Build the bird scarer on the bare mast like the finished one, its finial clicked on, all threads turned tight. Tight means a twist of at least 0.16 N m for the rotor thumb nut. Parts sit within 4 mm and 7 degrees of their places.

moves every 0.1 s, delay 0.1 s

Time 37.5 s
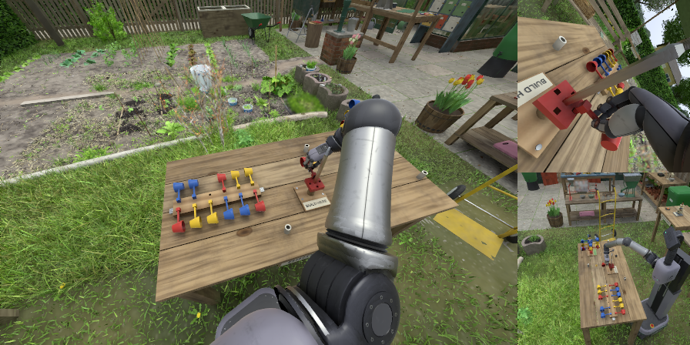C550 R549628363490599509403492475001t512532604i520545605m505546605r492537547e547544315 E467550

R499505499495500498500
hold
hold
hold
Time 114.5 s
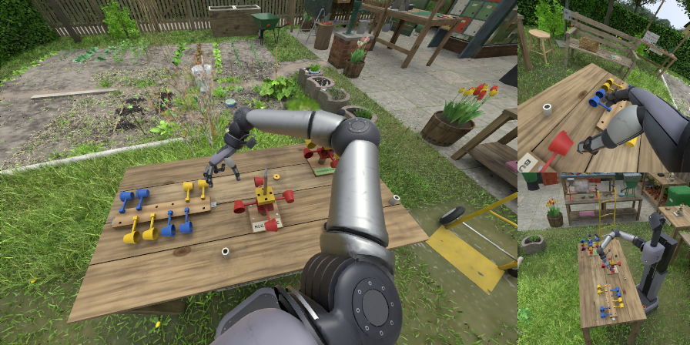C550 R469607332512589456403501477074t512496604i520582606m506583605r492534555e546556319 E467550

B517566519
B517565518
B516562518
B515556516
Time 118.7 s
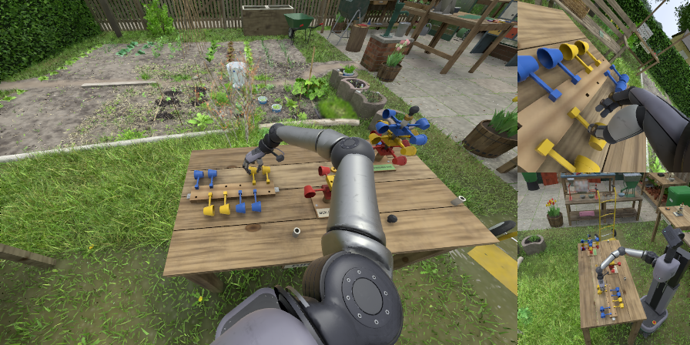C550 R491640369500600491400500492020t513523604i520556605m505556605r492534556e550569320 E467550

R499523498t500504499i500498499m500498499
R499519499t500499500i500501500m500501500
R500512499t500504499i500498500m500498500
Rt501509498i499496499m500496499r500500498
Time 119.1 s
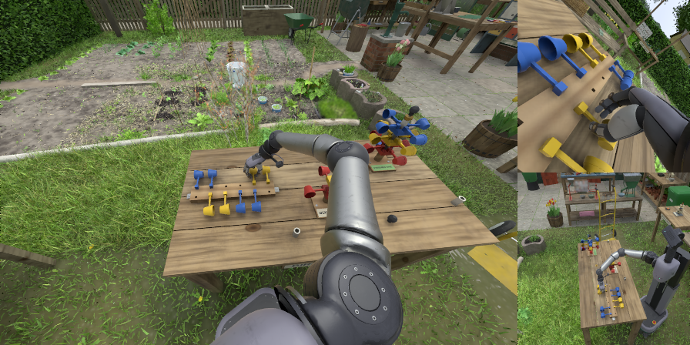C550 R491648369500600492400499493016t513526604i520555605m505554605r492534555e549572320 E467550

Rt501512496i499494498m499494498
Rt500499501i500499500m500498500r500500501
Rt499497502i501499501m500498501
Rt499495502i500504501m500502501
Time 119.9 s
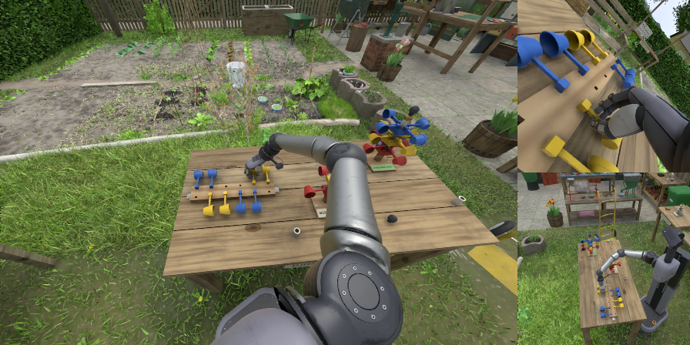C550 R491648369500600492400499493003t513534603i519549605m505549604r492534553e549573320 E467550

Rt500499500i500501500m500500499r500500502
Rt501507497i500498498m500497498r500500498
Rt501516494i499493497m500491497
Rt501514496i499493498
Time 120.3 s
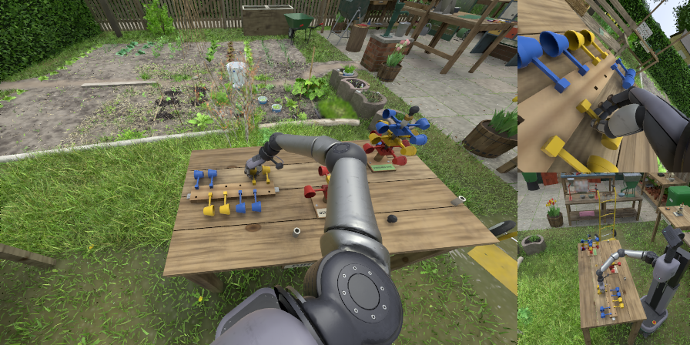C550 R491648369499600492400499493003t513533603i520549605m505549604r492534554e549573320 E467550

R499495499t501512496r500500498
R499490499m499493497r500500498
R500484499r500500498e505496498
R500479499r500500498e507494498
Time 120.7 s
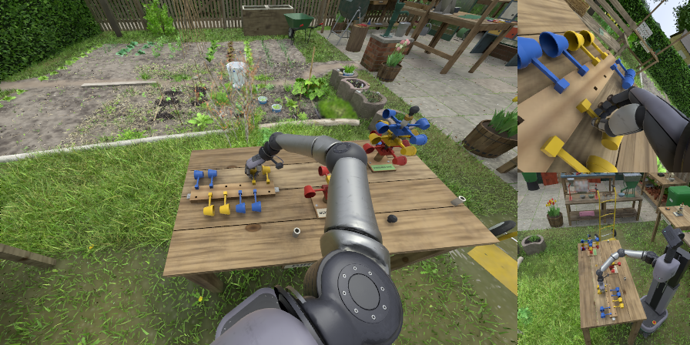C550 R491646369499600492400499493001t513534604i520548605m506548605r492534552e549572320 E467550

R500476499
R500476499r500500498
R499481499
Rr500501498
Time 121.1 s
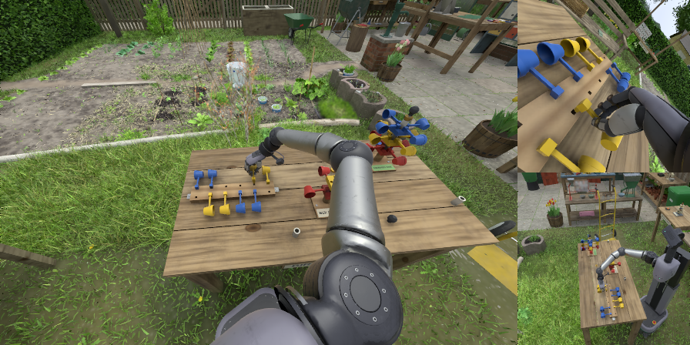C550 R491640369499600492400499493001t513534604i520548605m506547605r492534550e551570319 E467550

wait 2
Rr500501499
hold
R500497499
R501491499
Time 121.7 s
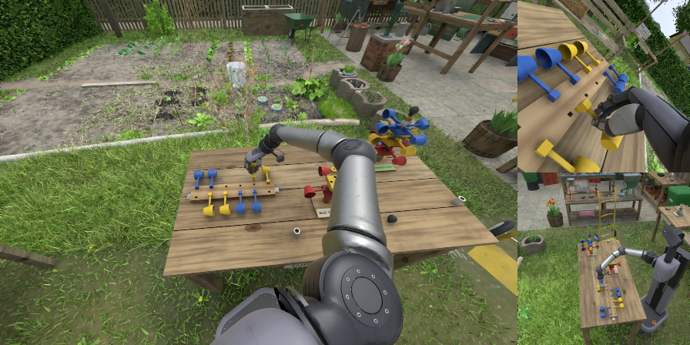C550 R491638369499600492400499493001t513534604i520548605m506547605r492535548e552569319 E467550

R505482499500499500500
R518472501501498501500
R535464503502497501500
R553461504504497502500
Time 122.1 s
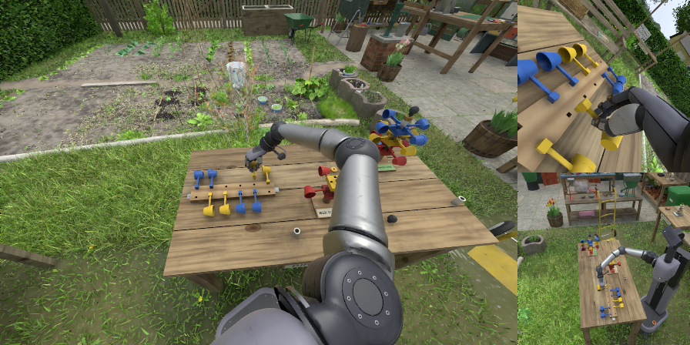C550 R494633369499600492400499492001t513534604i520548605m506547605r492536548e556567317 E467550

R566460504504497502500
R574462502505497502500
R579465500505498501500
R581469496504499501500
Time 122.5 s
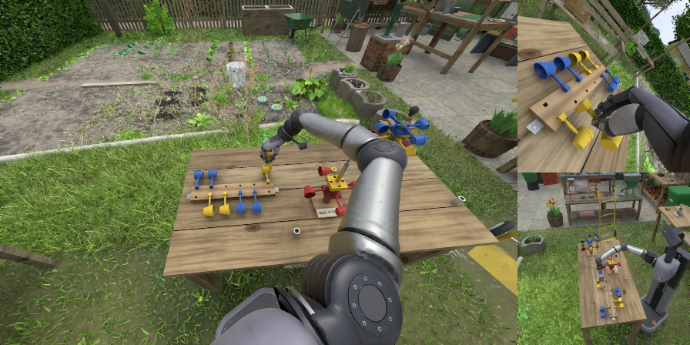C550 R516620371497600498401497488001t513534604i520548605m506547605r492536548e568565310 E467550

R582472492504500501500
R581474487504500501500m499492496r500501499
R581476482504500501500
R579478476504500501500
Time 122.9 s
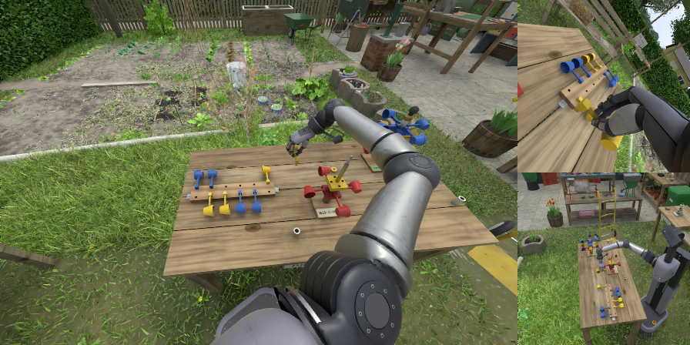C550 R538612369496600502401496488001t513534604i520548605m505547605r492536547e578569300 E467550

R575481472503501501500
R561490470502501501500
R546500470
R528509474501500500500
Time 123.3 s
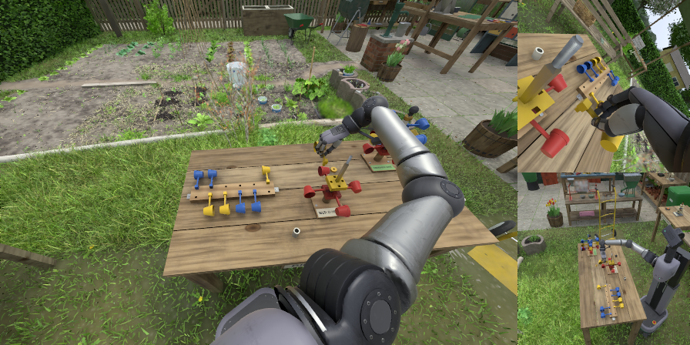C550 R561607361494600506401494488001t513534604i520548605m505547605r492536547e585576291 E467550

R515513479
R506510486
hold
R500502497
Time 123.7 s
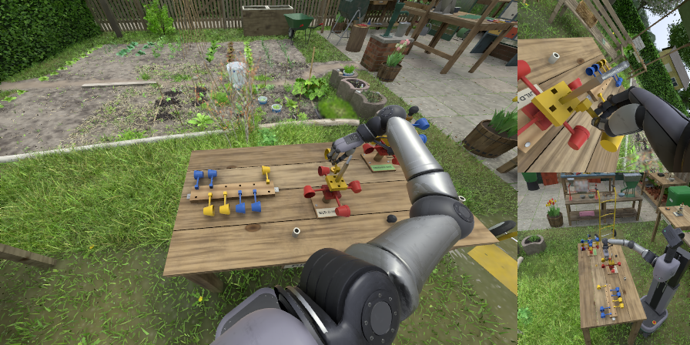C550 R566611355494600507401495488001t513534604i520548605m505547605r492536547e588580285 E467550

hold
hold
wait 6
R498502501499498499500
R498505502498496499500
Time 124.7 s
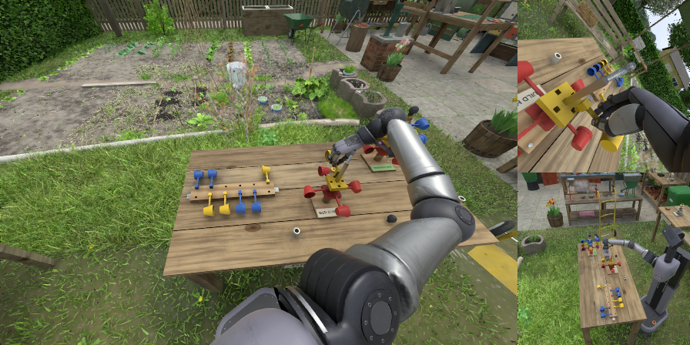C550 R566611355494600506401495488001t513534604i520548605m505547605r492536547e588580285 E467550

R498506502
R499506501
R499504500
R499504499
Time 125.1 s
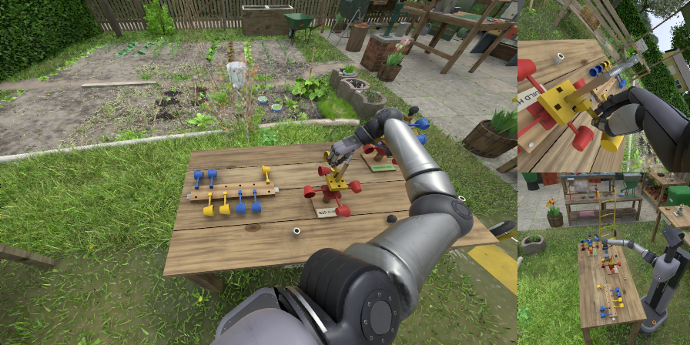C550 R566613355494600504401495485001t513534604i520548605m505547605r492536547e587579287 E467550

R499504499497500499500
R499505500495500499500
R499504501495500499500
hold
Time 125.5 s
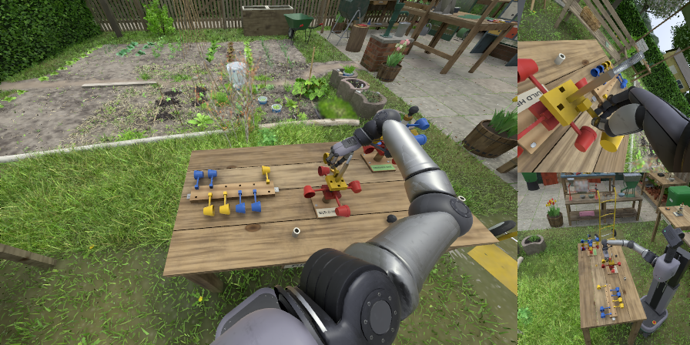C550 R566615355495600501401495485001t513534604i520548605m505547605r492536547e587578288 E467550

hold
R499499499
hold
hold
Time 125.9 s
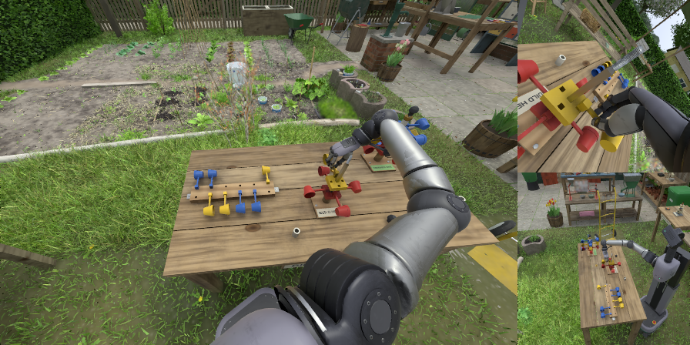C550 R566615355495600499401495485001t513534604i520548605m505547605r492536547e586578289 E467550

R499502499
R498504500500500499500
R498507500501501499500
R498507500t500509497i499496499m500494497
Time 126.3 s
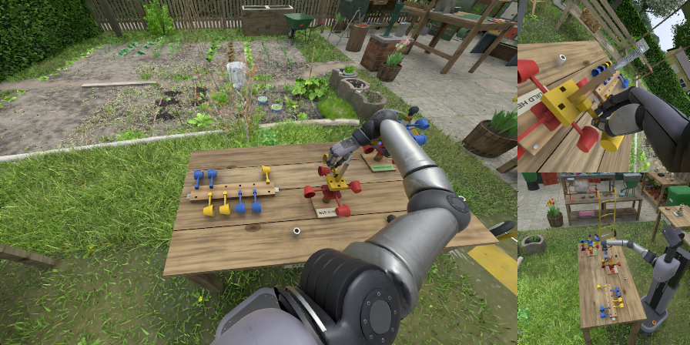C550 R566616355496600499401496485001t513534604i520548605m505547605r492536547e586578289 E467550

R499505499501501499500t500503499i500499500m500498499
Rt500499500i500501500m500501500
Rt500498500i500502500m500502500
R499500500t500497500i500504500m500503500
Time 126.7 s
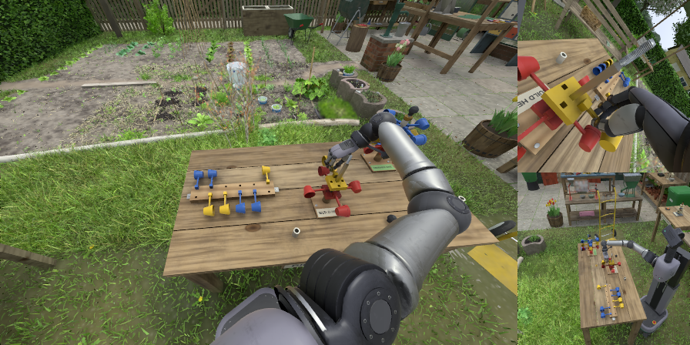C550 R566618355497600500401497486005t513532604i520549605m505548605r492536547e587578288 E467550

Rt500496500i500505500m500504500
Rt500492500i500506500m500507500r500499504
Rr500497505
Rt500494500r500498506
